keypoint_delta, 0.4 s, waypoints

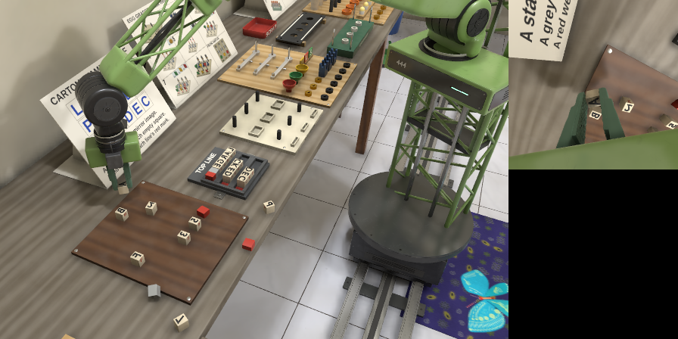R -310 740 818, 0 100 0, 97 0 25, 21. Base. Camera 1611, 0 64 77, 100 0 0

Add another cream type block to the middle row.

R581468540507501507490501490 B500500500
